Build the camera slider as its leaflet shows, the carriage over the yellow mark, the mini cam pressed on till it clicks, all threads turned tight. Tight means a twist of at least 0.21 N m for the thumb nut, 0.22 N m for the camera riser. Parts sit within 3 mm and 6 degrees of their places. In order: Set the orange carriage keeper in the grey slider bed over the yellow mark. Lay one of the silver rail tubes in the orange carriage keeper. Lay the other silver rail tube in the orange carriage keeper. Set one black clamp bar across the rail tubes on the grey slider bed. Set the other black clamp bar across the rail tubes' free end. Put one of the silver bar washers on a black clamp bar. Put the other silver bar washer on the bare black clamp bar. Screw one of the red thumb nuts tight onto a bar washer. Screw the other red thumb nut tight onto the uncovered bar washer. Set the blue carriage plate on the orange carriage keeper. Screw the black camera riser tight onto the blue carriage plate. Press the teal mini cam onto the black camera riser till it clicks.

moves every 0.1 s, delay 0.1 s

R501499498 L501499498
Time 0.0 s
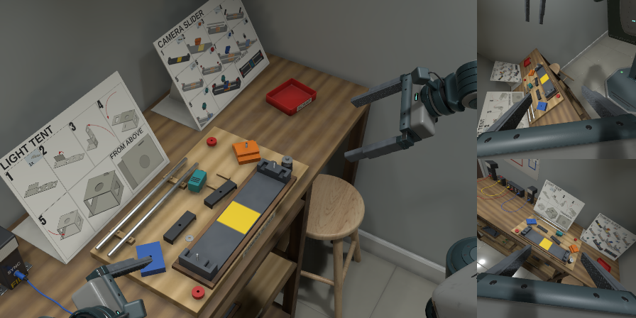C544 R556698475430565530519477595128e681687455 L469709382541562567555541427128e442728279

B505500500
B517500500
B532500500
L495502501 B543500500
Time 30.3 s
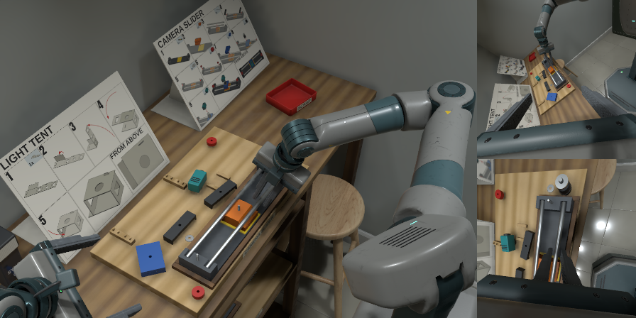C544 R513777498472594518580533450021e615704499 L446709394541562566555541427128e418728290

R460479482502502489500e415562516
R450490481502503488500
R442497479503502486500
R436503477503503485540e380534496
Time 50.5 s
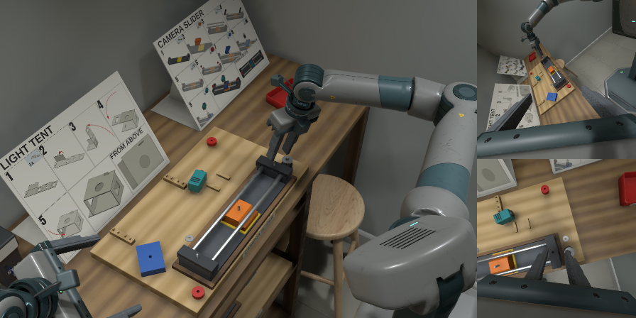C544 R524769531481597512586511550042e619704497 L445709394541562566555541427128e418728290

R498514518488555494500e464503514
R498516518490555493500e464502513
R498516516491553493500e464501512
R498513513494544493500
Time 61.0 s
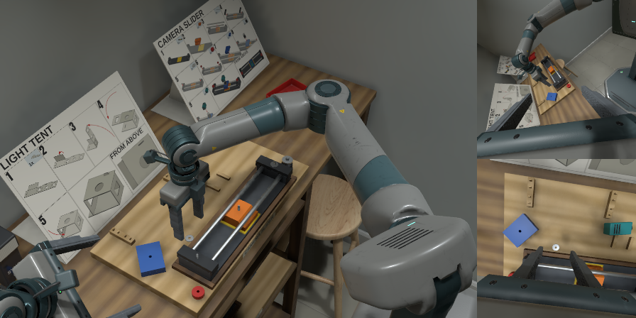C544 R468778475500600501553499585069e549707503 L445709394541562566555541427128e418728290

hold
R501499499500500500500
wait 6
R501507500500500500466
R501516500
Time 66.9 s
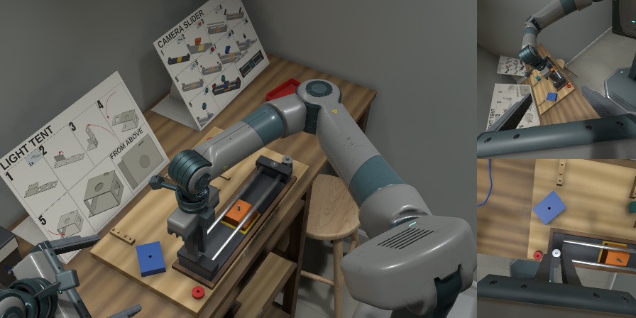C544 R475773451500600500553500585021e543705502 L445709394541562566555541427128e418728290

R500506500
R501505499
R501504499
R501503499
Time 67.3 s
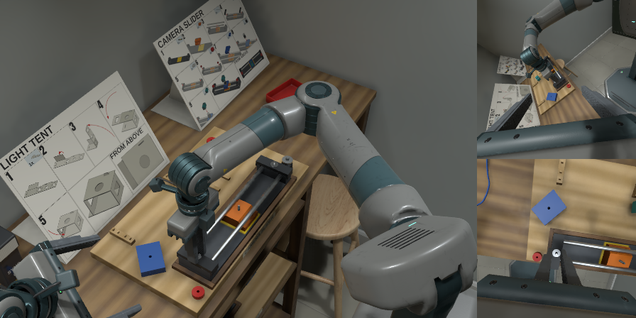C544 R474775452500600500553500585021e543706502 L445709394541562566555541427128e418728290

hold
hold
R501500499500500500515
hold
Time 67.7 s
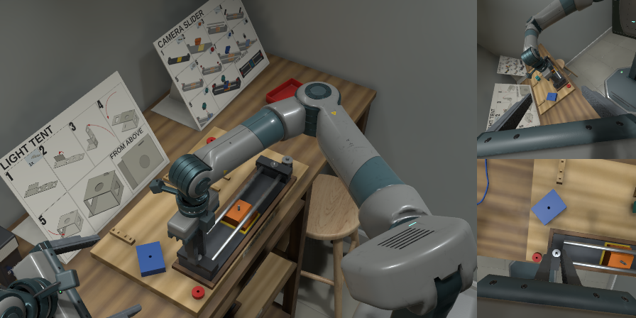C544 R474776451500600500553500585021e543707502 L445709393541562566555541427128e418728290

hold
hold
R501497499
R501492499
R500485499500498500500
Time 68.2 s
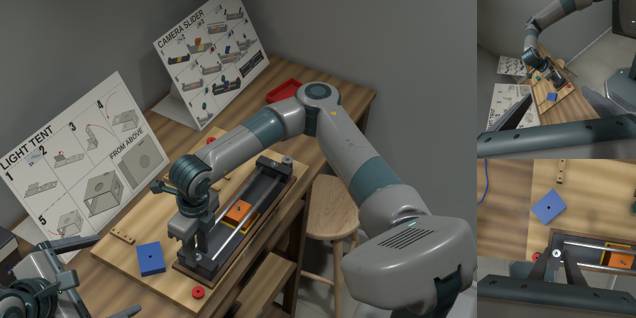C544 R475776451500600500553500585036e543707502 L445709394541562566555541427128e418728290

R500476496500488500500e496486499 Le500500501
R501470491500476500500e492483497
R501474480500462500500e486486495
R502485471500453500500e482494494
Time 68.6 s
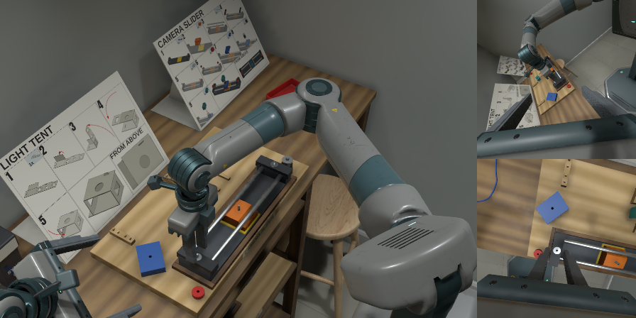C544 R474770451500600500543500590036e542703502 L445709394541562566555541427128e418728290

R502501466500448500500e479502493
R502513467500446500534e478508492
R502523471500446500500e479512492
R502527476500448500500
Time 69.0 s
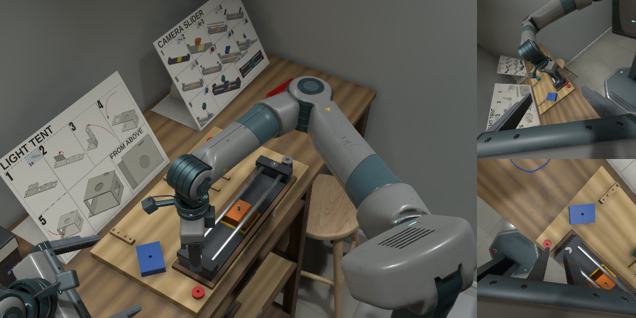C544 R475768441500600500489500599041e536702500 L445709393541562566555541427128e418728290

R502525483500457500500
R502519489500469500500
R501511495500482500500
hold
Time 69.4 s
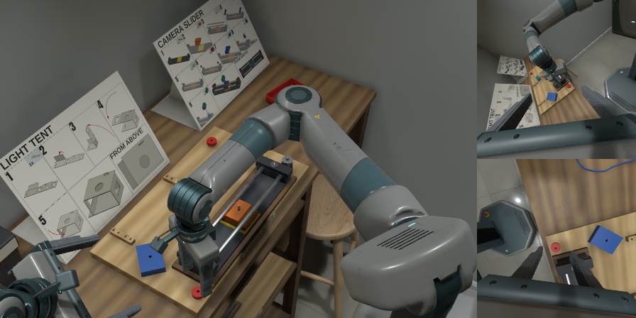C544 R475777435500600501441500581070e532707498 L445709393541562566555541427128e418728290

hold
hold
R501499499
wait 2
R501506499500500500474
R501514499
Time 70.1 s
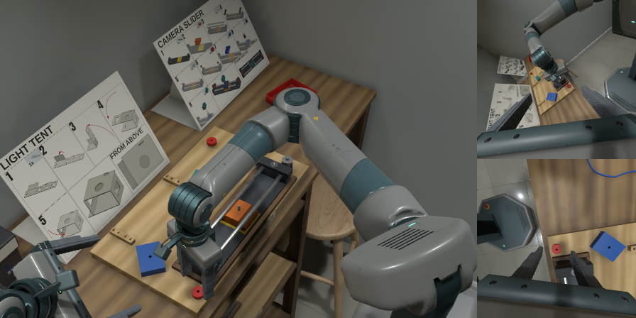C544 R475778434500600500435500576070e531708497 L445709393541562566555541427128e418728290

R501520499
R501521500
R501518500
R501514500
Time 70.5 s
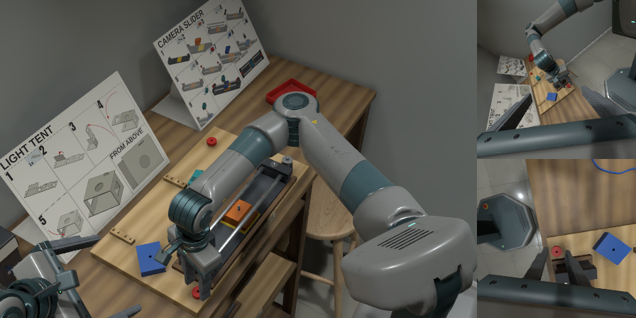C544 R475783434500600500435500576044e531711497 L445709393541562566555541427128e418728290

R501509499
R501506499
hold
hold
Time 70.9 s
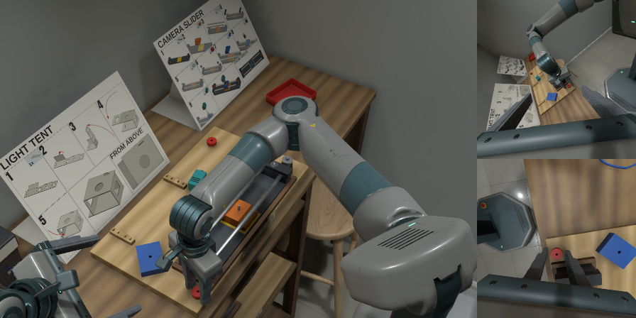C544 R475788434500600500435500576044e532713497 L445709393541562566555541427128e418728290

hold
R500499500500500500460
R500499499500500500460
R500499499500500500461
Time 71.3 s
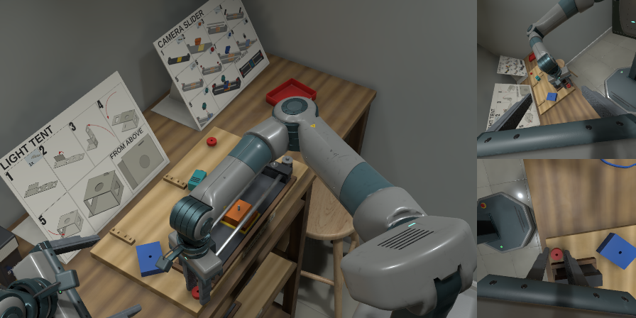C544 R475788434500600500435500576027e532714497 L445709393541562566555541427128e418728290

R501499499
hold
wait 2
R501491500
R501483500500496500500
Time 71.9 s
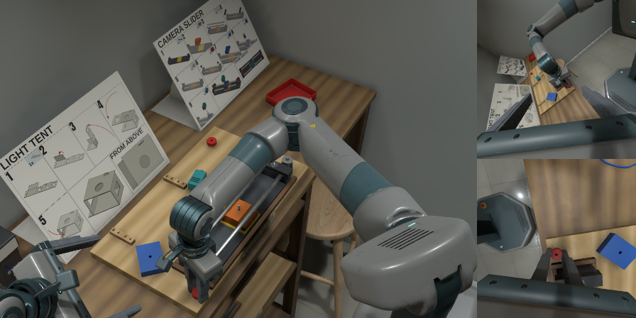C544 R475788434500600500435500576027e532714497 L445709393541562566555541427128e418728290

R500474501500479500500
R501472501500459500500e500482501
R501471503500444500500e502479502
R501472504500437500500
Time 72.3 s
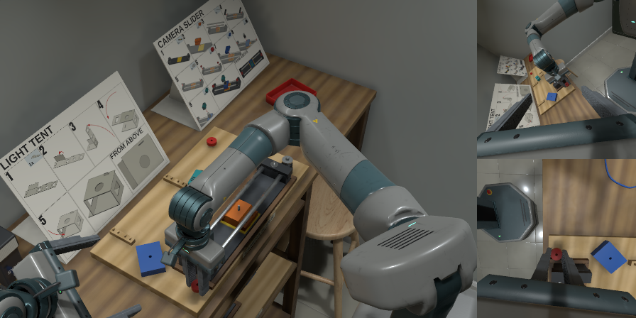C544 R475780435500600500417500556027e532710498 L445709393541562566555541427128e418728290

R500472506500434500500
R500473508500433499500
R500473510500433499500
R501475512500433499500e506487502
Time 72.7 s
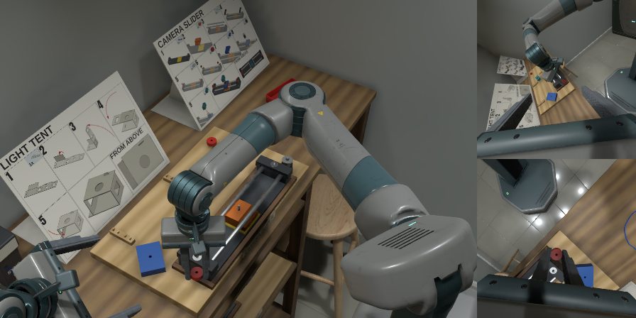C544 R475771437500600500401500485027e534704498 L445709393541562566555541427128e418728290

R500475513500433500500e508488503
R500476514500433500500e510488504
R500477516500433500500
R500479518500433500500
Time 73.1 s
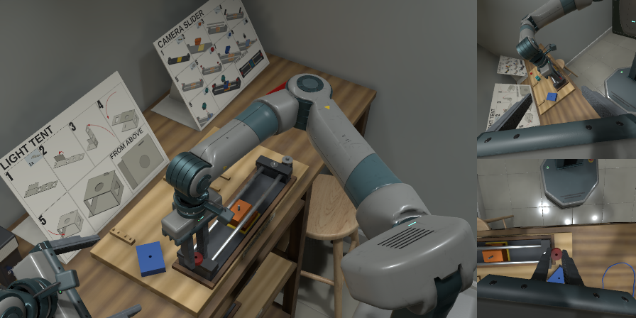C544 R475764442500600500439500421027e536700499 L445709393541562567555541427128e418728290

R500482521500433500500
R500487522500436500500e511499504
R500493519501447500500e508501503
R500498514501462501500e508500503
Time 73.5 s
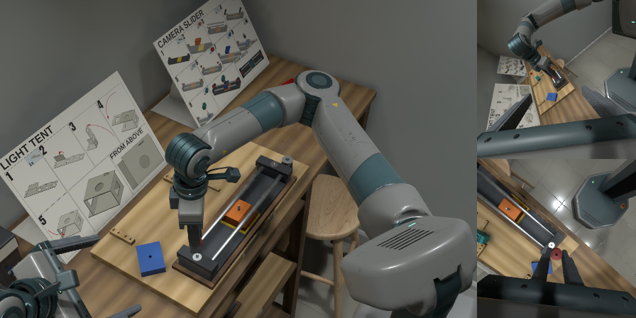C544 R475758448501600499509499400027e540699501 L445709394541562566555541427128e418728290

R500502507501478501500
R501504502
R501503500
R501502499500499500500
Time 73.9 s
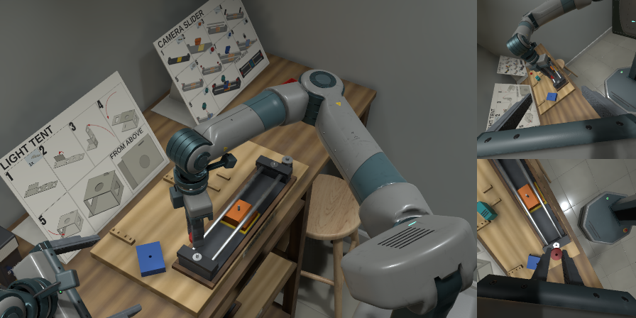C544 R475759451500600500534500406027e543699502 L445709394541562566555541427128e418728290

hold
hold
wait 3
R501503499
R500508500
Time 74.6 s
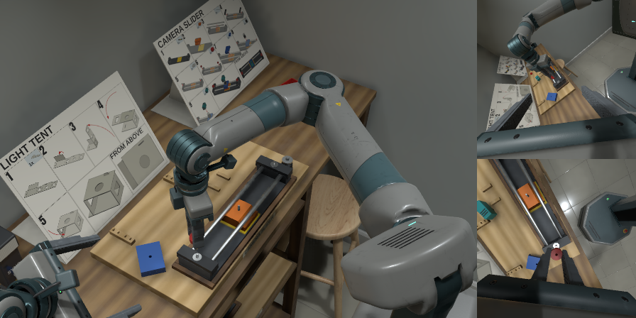C544 R475760451500600500535500406027e543699502 L445709394541562566555541427128e418728290

R501515500
R500521500
R501524499
R501525499
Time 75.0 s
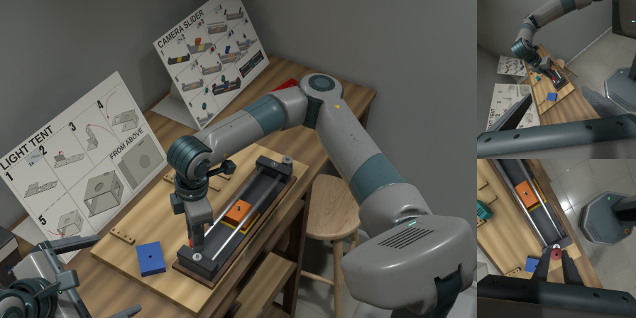C544 R474765451500600500535500406027e543701502 L445709394541562566555541427128e418728290

R501518499
R501511499
hold
hold
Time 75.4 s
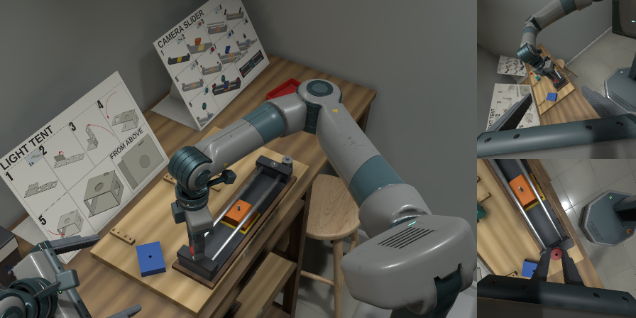C544 R475771451500600500535500406027e543705502 L445709394541562566555541427128e418728290

hold
R500500500
R500501500
R500502500
R501504499
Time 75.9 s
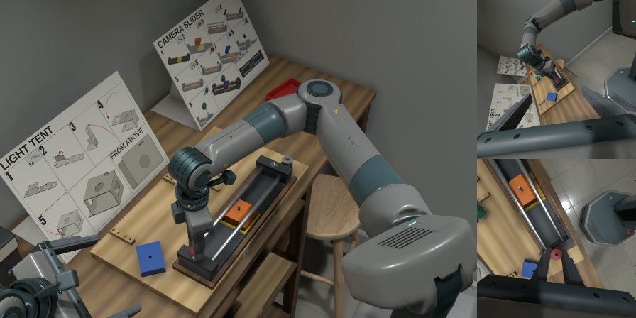C544 R474771452500600500534500406027e543705502 L445709394541562566555541427128e418728290

R501505499
R501506499
R500505499
R500503499500504500500
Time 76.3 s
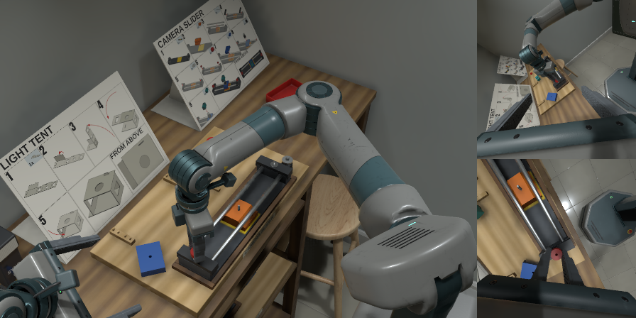C544 R475773452500600500535500406027e543706502 L445709394541562566555541427128e418728290

R500501499500523500500
R500501499500545500500e497499499
R500501499500562500500
R500501499500570500500
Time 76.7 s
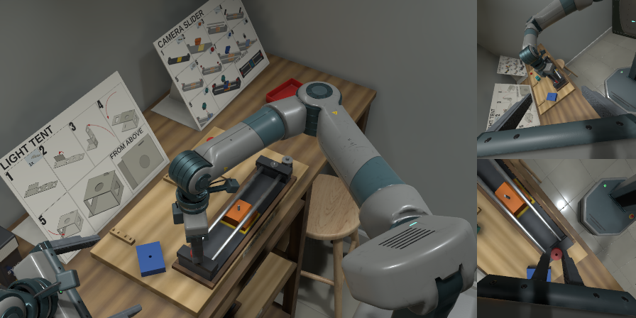C544 R475774451500600500506500400027e543707502 L445709393541562566555541427128e418728290

R500501499500573500500
R500501499500573500500
R500501499500573500500e499502500
R500501499500573500500
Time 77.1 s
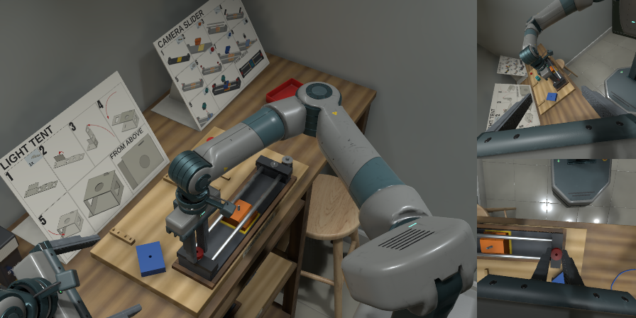C544 R475774451500600500432500427027e543707502 L445709393541562566555541427128e418728290

R500501499500574500500
R500501499500574500500
R500501499500573500500e499501500
R500501499500573500500
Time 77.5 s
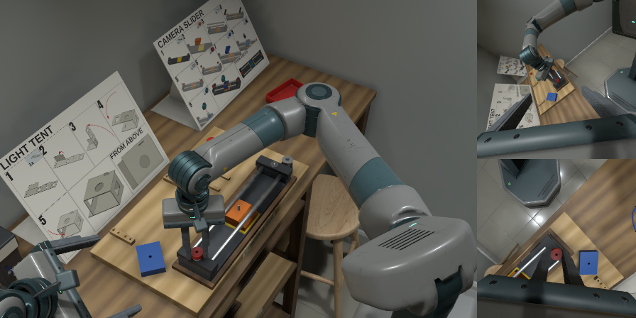C544 R474774451500600500400500501027e543707502 L445709393541562566555541427128e418728290

R500501499500573500500
R500501499500574500500
R500501499500574500500e498503499
R500501499500573500500
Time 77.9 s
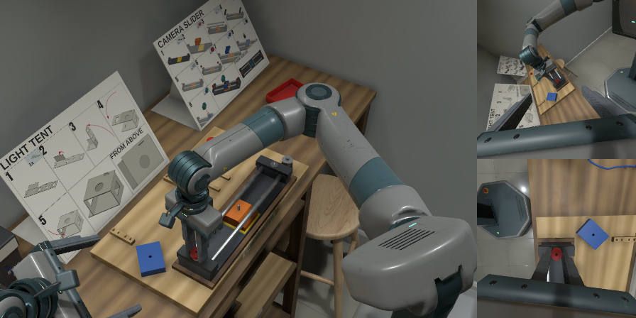C544 R474774451500600500433500574027e543708502 L445709393541562566555541427128e418728290

R500501499500573500500
R500501499500573500500e499501500
R500501500500573500500
R500501500500573500500
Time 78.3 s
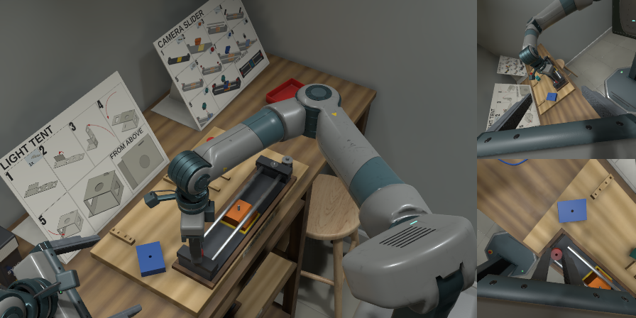C544 R474774451500600500509500600027e543708502 L445709393541562566555541427128e418728290

R500501500500574500500
R500501500500574500500e498500499
R500501500500574500500
R500501500501573500500
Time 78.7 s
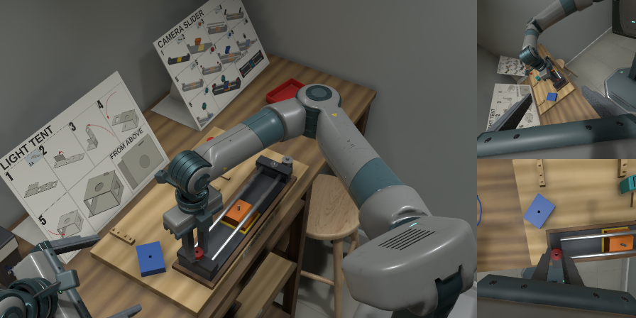C544 R474774452500600500579500561027e543708502 L445709393541562566555541427128e418728290

R500501499501573500500
R500501499501573500500
R500501499500573500500
R500501499500557500500e498501499
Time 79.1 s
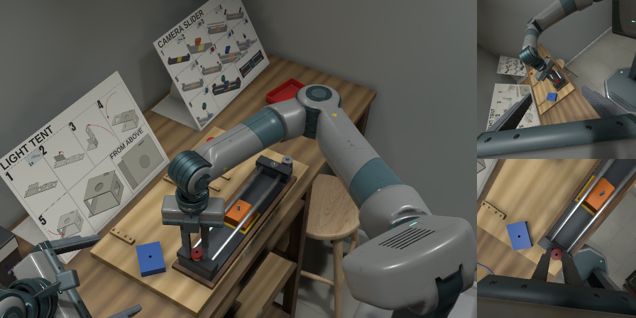C544 R474774452500600500599500483027e543709502 L445709394541562566555541427128e418728290

R500501499500535500500
hold
hold
hold
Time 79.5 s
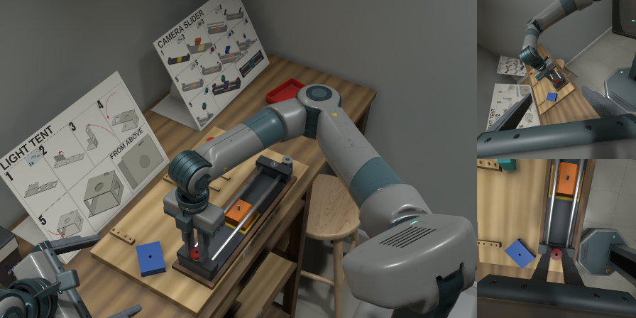C544 R475774452500600500584500446027e543709502 L445709393541562566555541427128e418728290

hold
R500501500500500500514
hold
hold
R501499499
